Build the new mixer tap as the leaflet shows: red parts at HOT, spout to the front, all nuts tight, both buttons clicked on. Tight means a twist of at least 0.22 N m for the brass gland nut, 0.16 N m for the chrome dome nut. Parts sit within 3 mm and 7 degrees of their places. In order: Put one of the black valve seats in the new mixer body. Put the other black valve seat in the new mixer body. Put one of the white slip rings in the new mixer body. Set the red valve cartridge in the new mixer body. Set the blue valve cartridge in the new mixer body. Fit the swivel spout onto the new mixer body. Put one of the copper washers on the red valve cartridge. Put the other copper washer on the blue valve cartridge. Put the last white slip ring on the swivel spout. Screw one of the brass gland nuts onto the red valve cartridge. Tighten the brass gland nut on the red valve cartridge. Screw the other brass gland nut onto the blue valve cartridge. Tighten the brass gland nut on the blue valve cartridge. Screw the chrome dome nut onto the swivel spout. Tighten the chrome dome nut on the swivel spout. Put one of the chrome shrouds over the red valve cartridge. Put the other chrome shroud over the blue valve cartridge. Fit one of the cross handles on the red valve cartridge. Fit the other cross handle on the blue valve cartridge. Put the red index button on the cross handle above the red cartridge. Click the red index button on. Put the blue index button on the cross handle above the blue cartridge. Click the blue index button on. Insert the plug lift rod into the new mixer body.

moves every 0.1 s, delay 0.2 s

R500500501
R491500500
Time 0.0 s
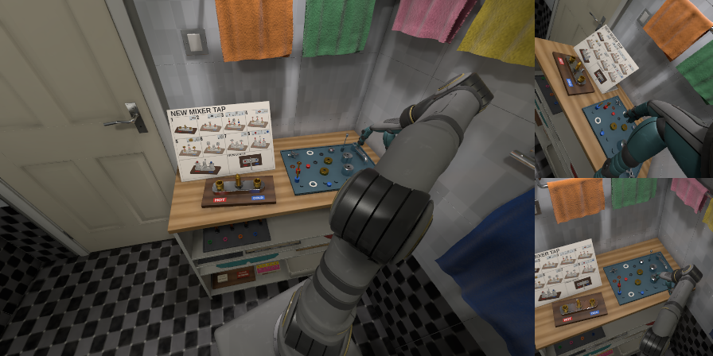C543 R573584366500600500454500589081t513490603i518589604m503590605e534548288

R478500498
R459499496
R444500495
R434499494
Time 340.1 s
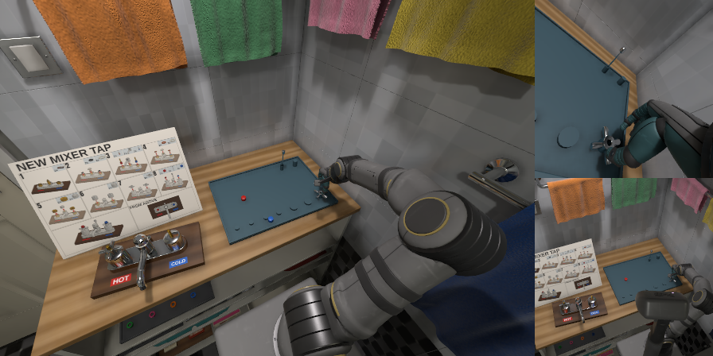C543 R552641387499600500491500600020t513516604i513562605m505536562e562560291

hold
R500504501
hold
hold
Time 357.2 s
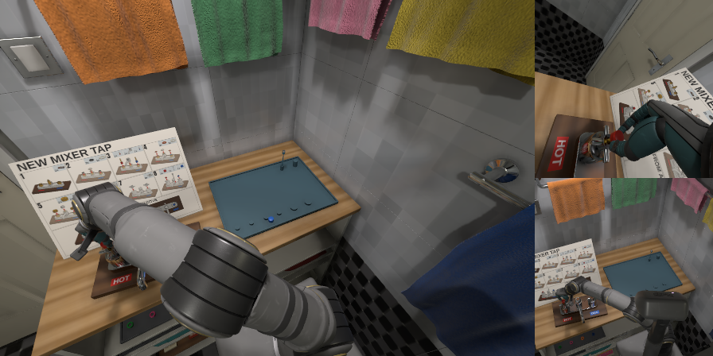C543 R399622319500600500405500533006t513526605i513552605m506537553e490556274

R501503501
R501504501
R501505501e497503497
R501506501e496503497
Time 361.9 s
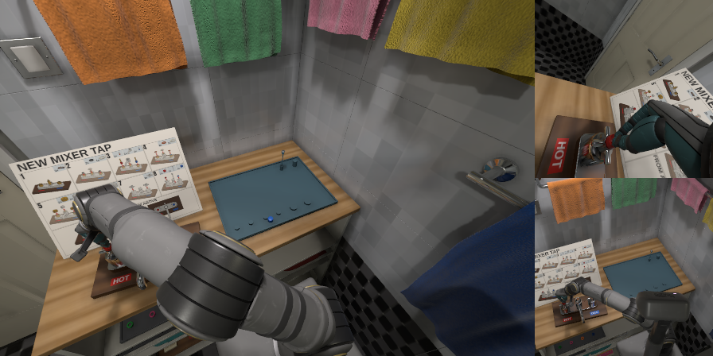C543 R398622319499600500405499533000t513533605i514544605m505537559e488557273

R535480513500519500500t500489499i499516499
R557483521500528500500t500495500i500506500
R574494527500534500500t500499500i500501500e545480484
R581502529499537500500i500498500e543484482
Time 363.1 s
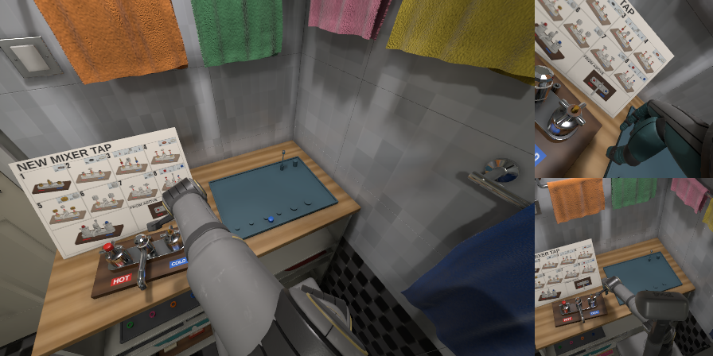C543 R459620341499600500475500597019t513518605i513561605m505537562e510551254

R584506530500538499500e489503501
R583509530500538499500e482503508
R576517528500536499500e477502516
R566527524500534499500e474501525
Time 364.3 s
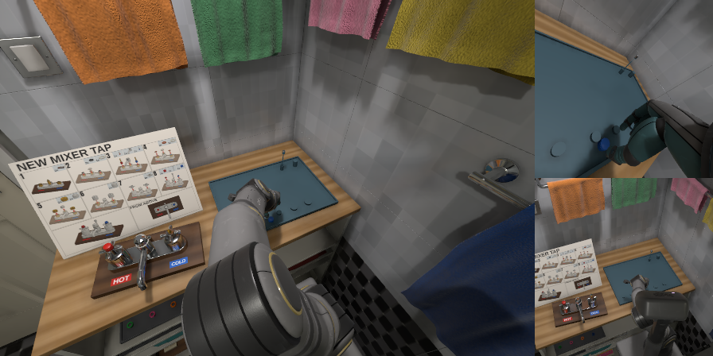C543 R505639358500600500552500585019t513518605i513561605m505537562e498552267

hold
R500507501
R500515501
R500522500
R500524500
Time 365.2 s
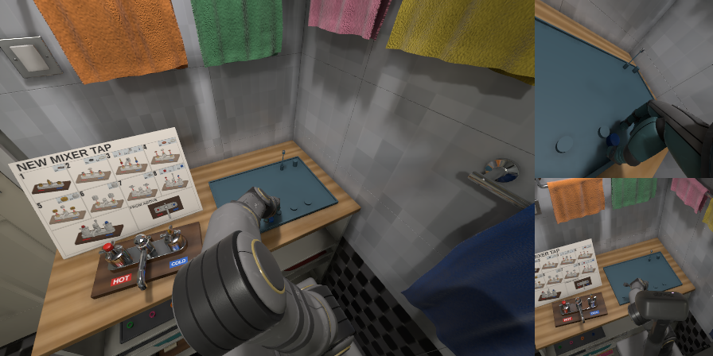C543 R505647358500600500552500585019t513518605i513561605m505537562e493554271

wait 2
Rt500503500i500498500
Rt500505500i500496500
Rt500505500
Rt500505500i500496500
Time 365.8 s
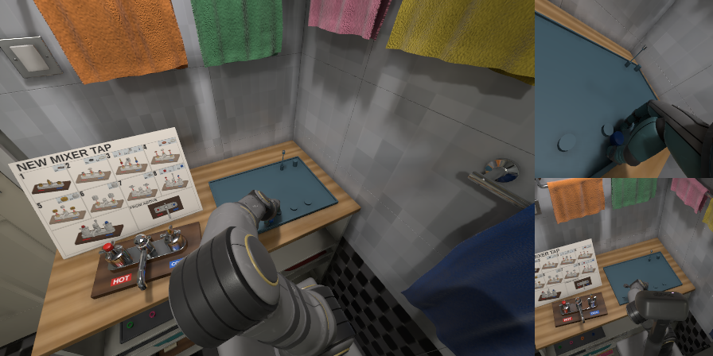C543 R505648358500600500552500585017t513519605i513560605m505537562e493554272

Rt500504500i500496500
Rt500504500
Rt500505500i500496500
Rt500505500i500496500
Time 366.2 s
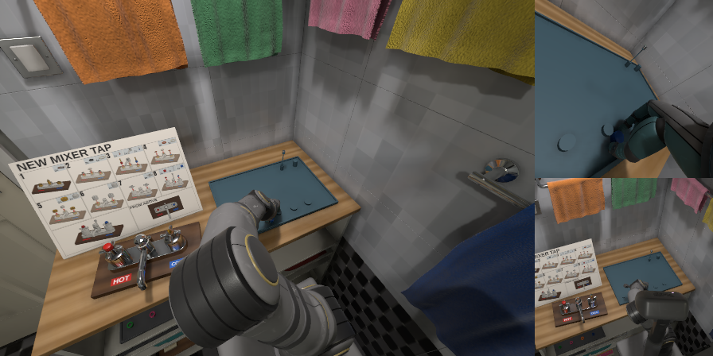C543 R505648358500600500552500585010t513524605i513556605m505537562e493554272

Rt500503499i500497499
Rt501507497i501493498m500500498
Rt501510496i502490497m500500497
hold
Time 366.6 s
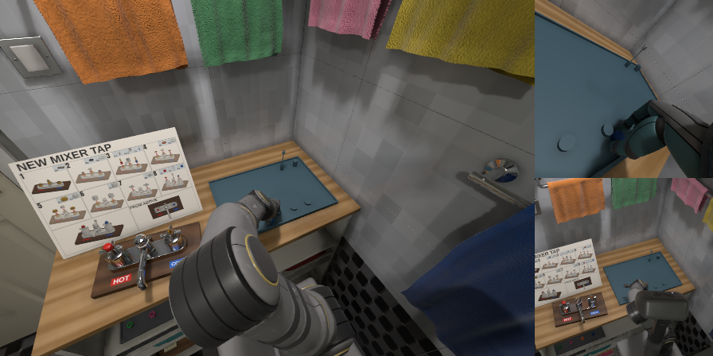C543 R505648358500600500552500585007t513527605i513555605m505537562e493554272

Rt501510497i501490497m500500497
hold
Rm500500497
hold
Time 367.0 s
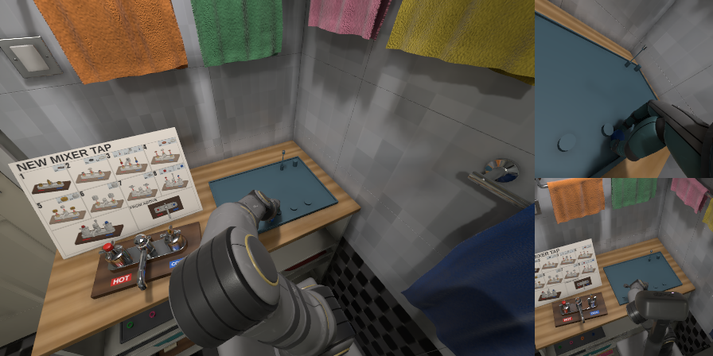C543 R505648358500600500552500585005t513528604i514554605m505537559e493554272

hold
R500485501500495500500m500500498
R497469500500489500500
R483457493500478500500e536487467
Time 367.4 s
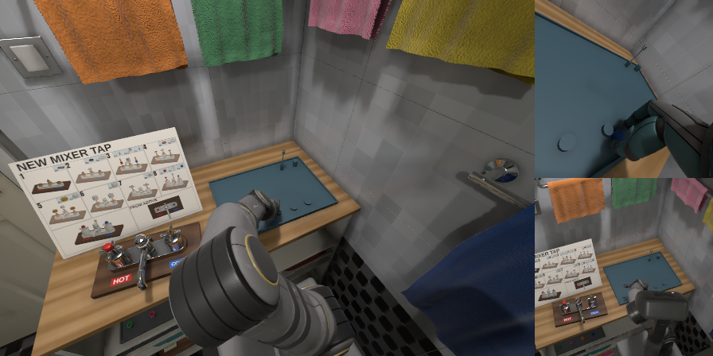C543 R505648358500600500552500585005t513528604i513554605m505537556e494554271

R465454485500468500500m500500498e541491459
R447459477500461500500
R436465473500457500500
R431471471500457500500e529500475
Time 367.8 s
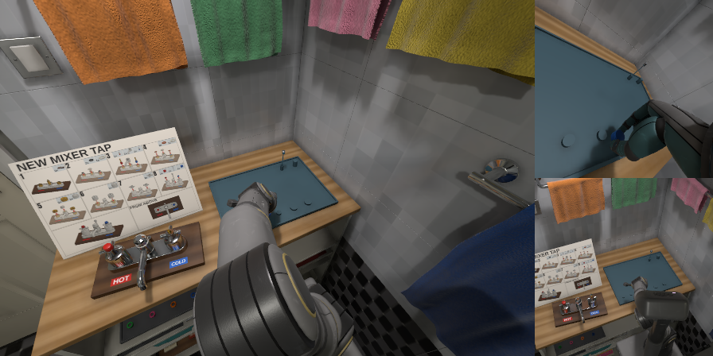C543 R499635356500600500530500595005t513528604i513554605m505537554e506550260

R429474471499457500500e520501483
R428475470499457500500e512501489
R427476470499456500500e508499497
R427476470500456501500e504498503
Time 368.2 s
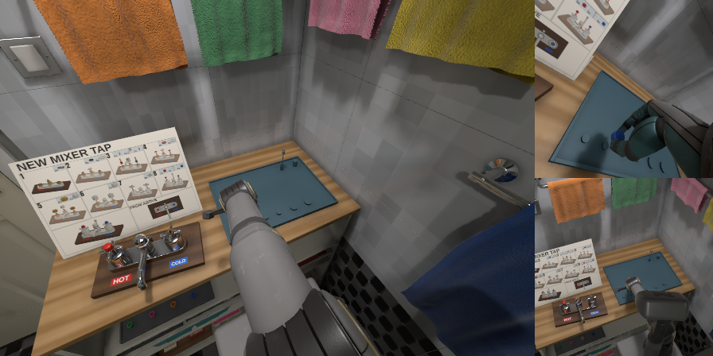C543 R478626346501600500483500599005t513528604i513554605m505537553e513551253

R427476471500456501500e500496510
R430478473500459501500e497495517
R434481476499462501500e499492528
R443490483499469501500
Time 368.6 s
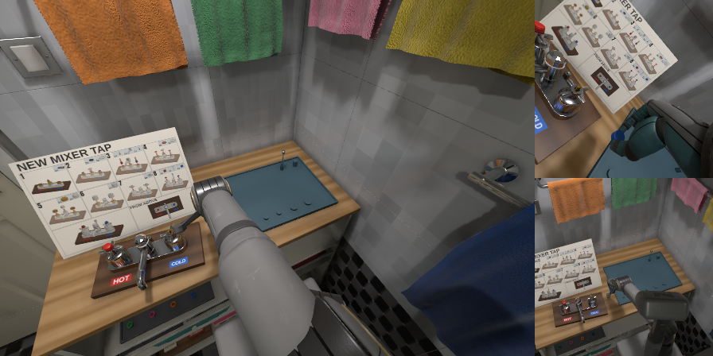C543 R455618336501600500439500580005t513528604i513554605m505537553e514550255

R454498491499478501500
R469506499500487501500
R482508504
R492507505
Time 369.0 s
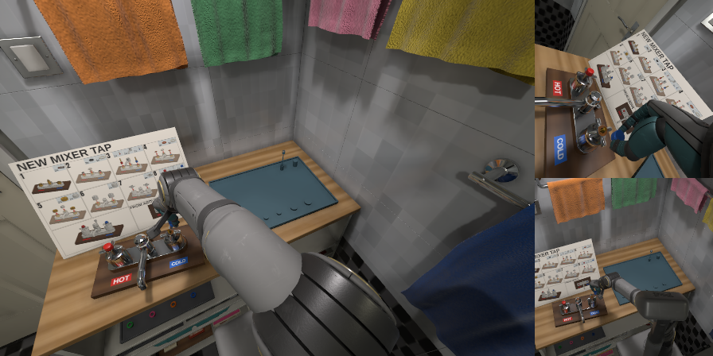C543 R437615330501600500417501555005t513528604i513554605m505537553e514547266

hold
R499501502
hold
hold
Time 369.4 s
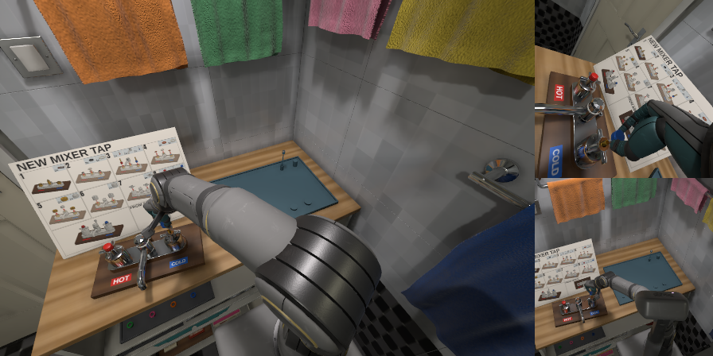C543 R434617331500600500415500553005t513528604i513554605m505537553e514547271

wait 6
R502506500499500501500t500509498i502489497m500501499
R503511499498500501500
R503515499
R502513500
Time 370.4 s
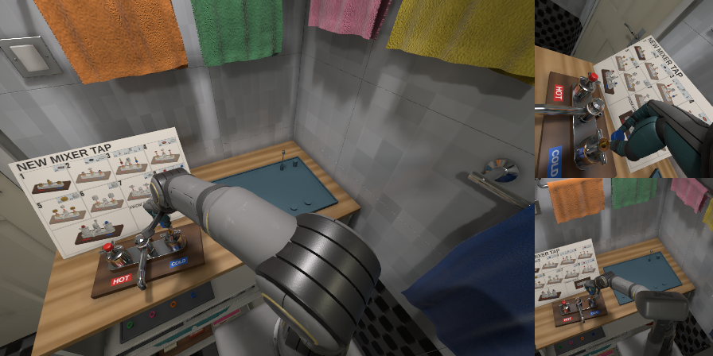C543 R434618331500600500415500553006t513527604i513554605m505538553e514547272

R501509501
R501506501
R501504500t502511496i501491497
R501504501
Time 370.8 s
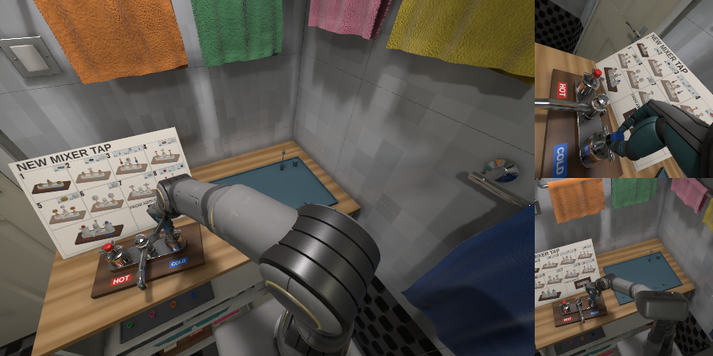C543 R435622331499600499415500553006t512527605i514553605m505538552e515546274

R500504501
R500505501
R500505501t502509498
R501504501
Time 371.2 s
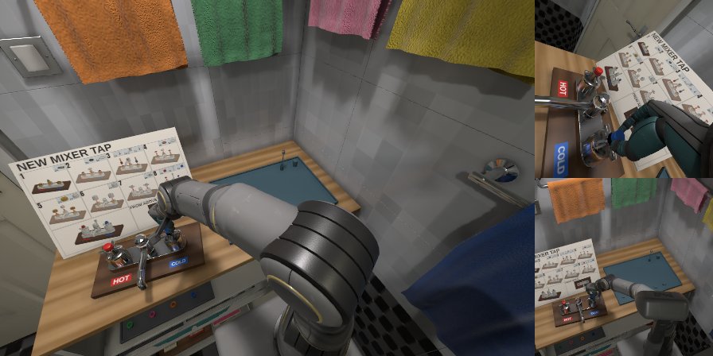C543 R435623331499600499415500553005t512528604i513554605m505538552e515546275

hold
hold
hold
Rt500505499i500495499
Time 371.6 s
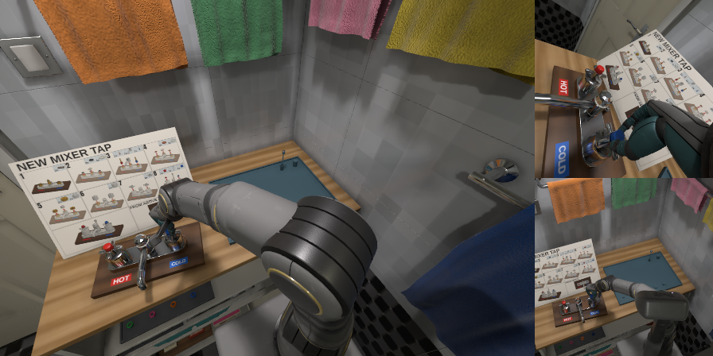C543 R435625331499600499415500553006t513528604i513554605m505538552e515546276

R500499500t500499500i500499500
Ri500501500
R500497501t500498500i500502500
R500495501
R499491502
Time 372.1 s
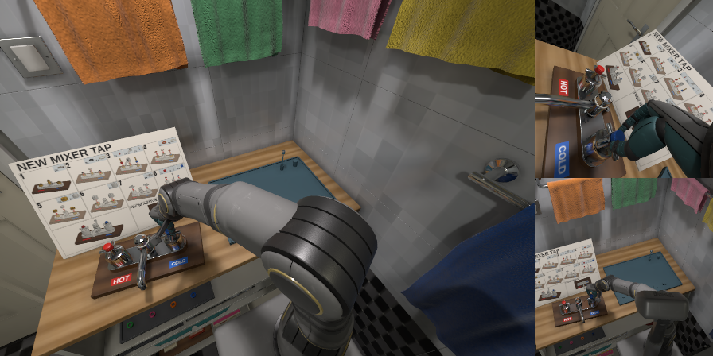C543 R435624331499600499415500553008t513526605i513555605m505538552e515546276

R499490501501500500500
R499490501t500498500m500499504
Ri500499500m500500505
R500496501t500498500m500500505
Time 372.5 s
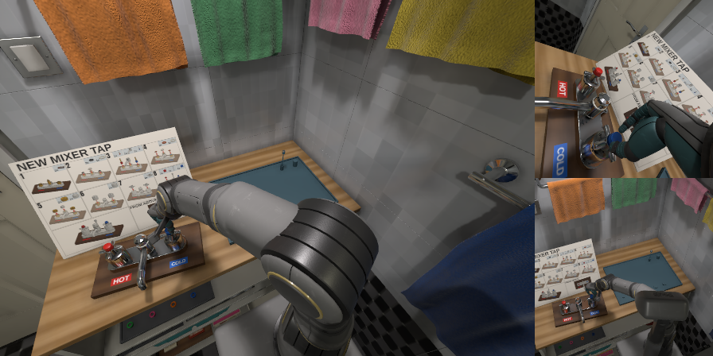C543 R434622331499600499415500553010t513525605i513556605m505538552e515546275

Rm500500504
Rm500500502
Rm500500502
Ri500501500m500500502
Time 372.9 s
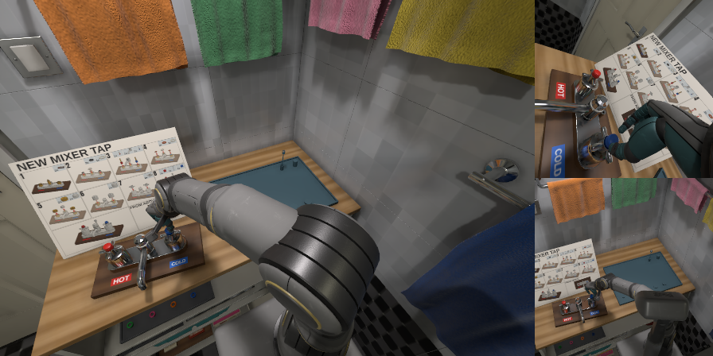C543 R434621331499600500415500553011t512523605i513556605m506537559e515546273

Rt500506500i500496500m500499503
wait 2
Rt500505500i500495500
Rt500505500
Rt500505500i500495500
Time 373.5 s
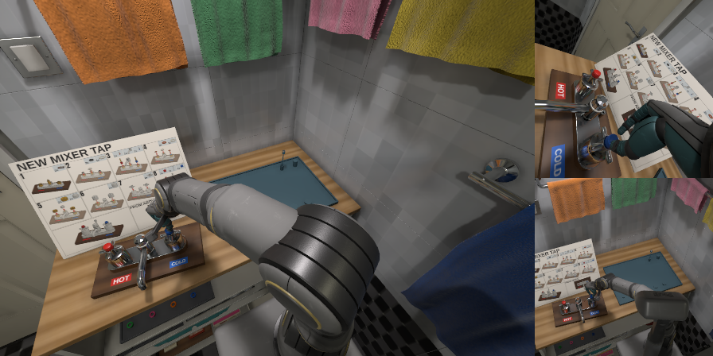C543 R434621331499600500415500553003t513528605i513552605m506536562e515546274

Rt500505500i501495500
Rt500505500i501495500
R500502501i501495500
R500505501t501505498i501495498
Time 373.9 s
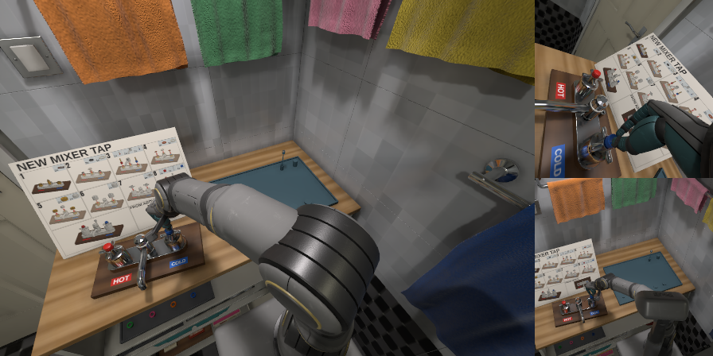C543 R434621331499600500415500553000t513534605i514546606m506536562e515546274

R500508501t501510496i501490496m500500498
R501510501t501508497i501493497m500500497
R501512501t501512496i502490497
R501514501t501514495i502489496m500500497
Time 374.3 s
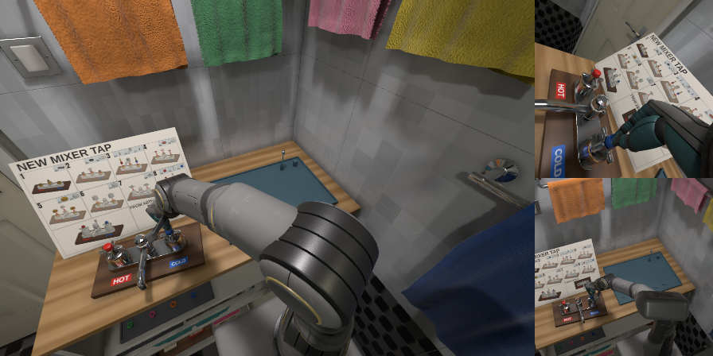C543 R434621331499600500415500553000t513535605i514544605m506536561e515546275

R501515501
Rm500500497
hold
Rm500500497
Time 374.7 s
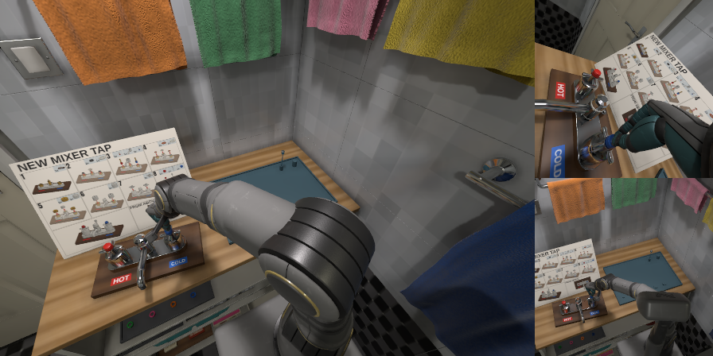C543 R433622332499600500415499553000t513534605i514542605m506536557e513547277

hold
Rm500500498
Rt501514495m500501499
R501512500t500508497i500496498m500500501
R502509501t500496499i499508500m500500505
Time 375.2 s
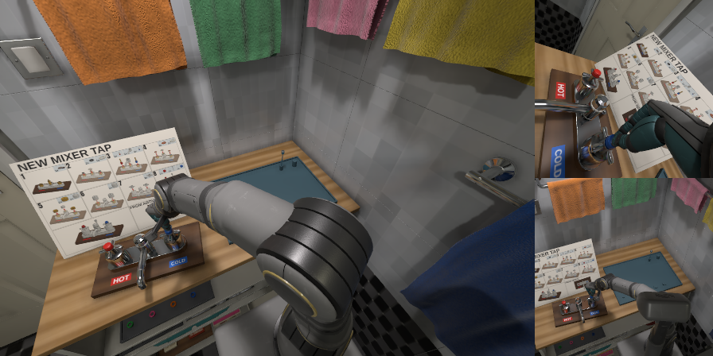C543 R433622332499600499415500553000t513534605i514542605m506537554e513547277

R505499504500502499500t500487499i499515500e501500492
R509486508500504499500t500486500i499517501m500500504e498500482
R521479522501509500500t499484500i499511500e497500479
R536477540501513501500t499493500m500500502
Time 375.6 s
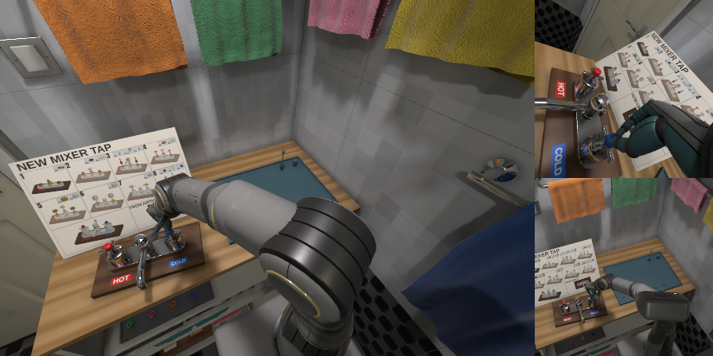C543 R434622332500600499416501554003t513529604i514551605m506537558e515546276

R551486555501517501500t500498500
R559493564500519500500t500501500m500500502
R561496566500520500500
R562497567500520500500t500501500m500500502
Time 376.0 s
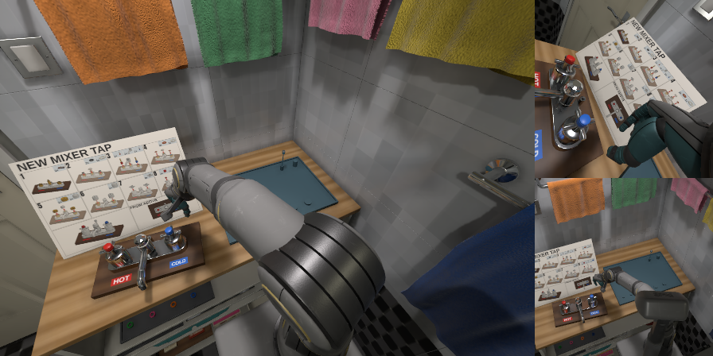C543 R445616344500600500424500565017t512519604i513559605m506537560e514547271

R562498566500520500500
R562498566500520500500e532502543
R561498566501520500500
R561498566501520500500
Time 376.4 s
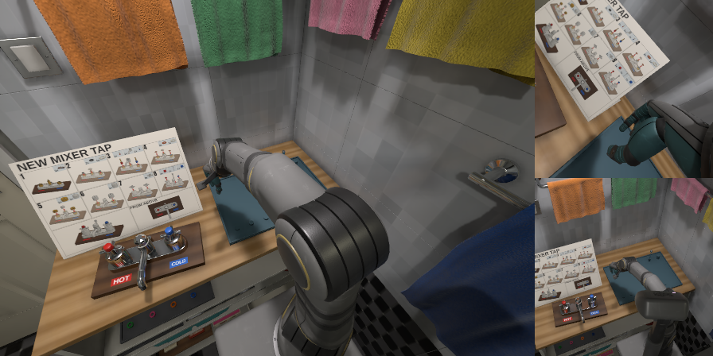C543 R465615365500600499440500580016t513520604i513559605m506536562e518546279

R561500567501520499500
R561500566500520499500
R560499566500520499500e528522545
R560499566500520499500e528527546
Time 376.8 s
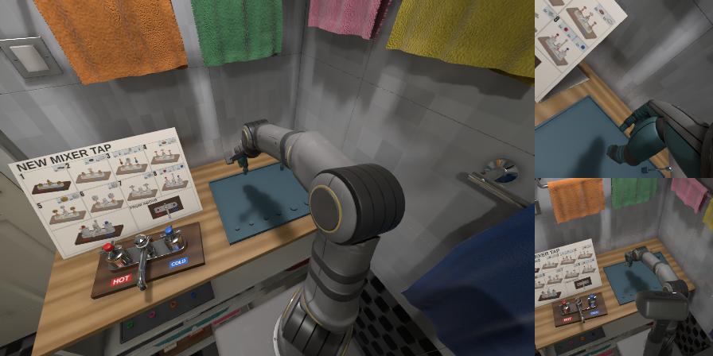C543 R486614389499600500462500592016t513520604i513559605m506536562e531550297

R559499565501520500500e528532546
R557501562501519500500e524536545
R550505555501516500500e517536540
R541510546501512499500e511534535
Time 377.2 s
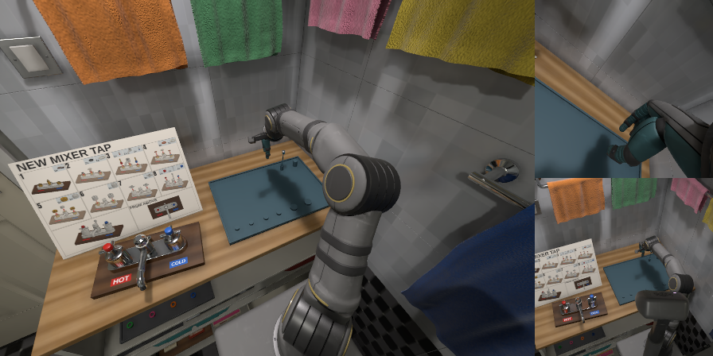C543 R503614408499600499480501598015t513520604i513559605m506536562e538556308

R528513534501508499500e507528527
R517514522e505521519
R508511512e504513511
Re502506505
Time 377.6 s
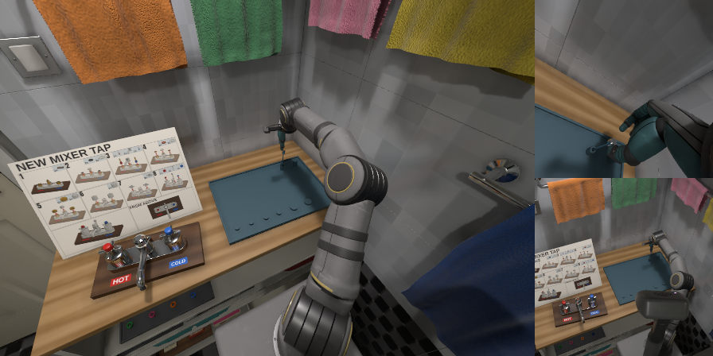C543 R516618423500600500494500600015t513520604i513559605m506536562e543569322

R500502502
R500500501500500500500
hold
hold
hold
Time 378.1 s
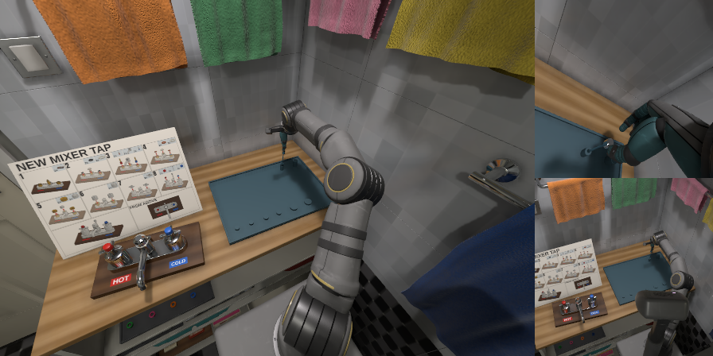C543 R517619424500600500494500600015t513520604i513559605m506536562e544571323

hold
hold
R499499499
hold
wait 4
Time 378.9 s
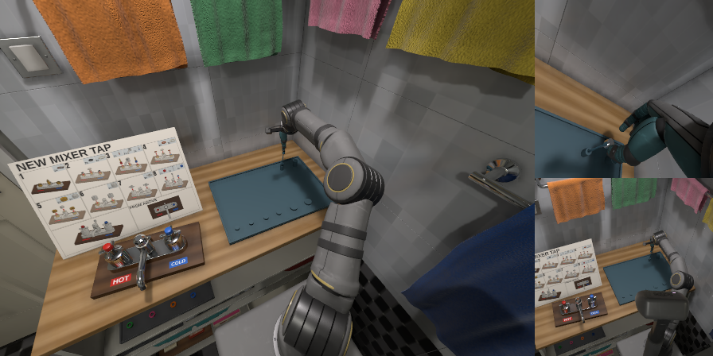C543 R517619424500600500494500600015t513520604i513559605m506536562e543571323

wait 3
R500501501
R502506501
R503512502500501500500
R503517502
R502519501
R501516501
R501512500
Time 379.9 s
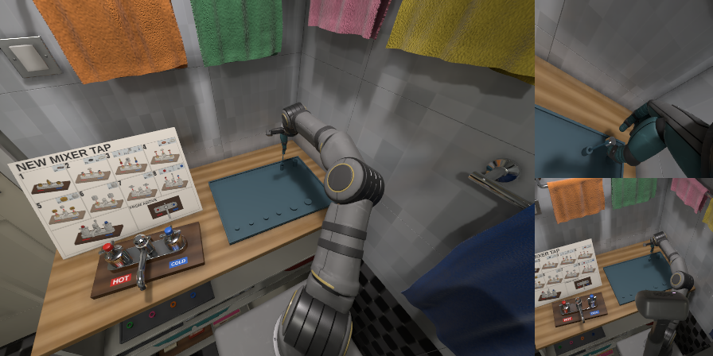C543 R518622425500600500495500600015t513520604i513559605m506536562e544571323

R500507500
R500504500
hold
hold
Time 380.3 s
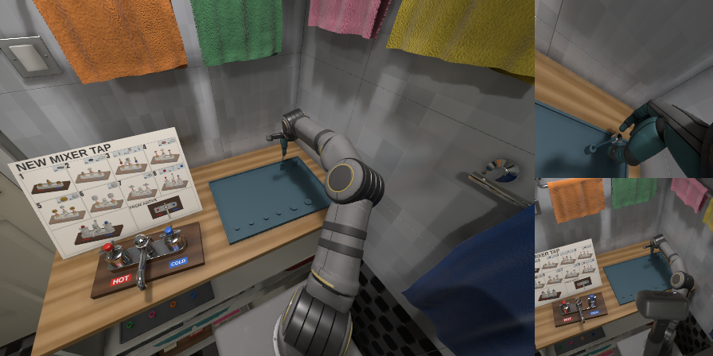C543 R518627425500600500495500600015t513520604i513559605m506536562e544572324

hold
Rt500502500i500499500
Rt500504500i500497500
Rt500504500
Rt500504500i500497500
Rt500504500i500497500
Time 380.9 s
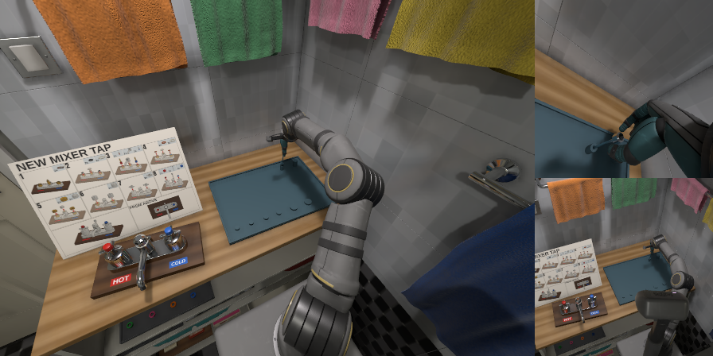C543 R518627425500600500495500600013t513521604i513558605m506536562e544572324

Ri500497500
Rt500503500i500497500
Rt500504500i500496500
hold
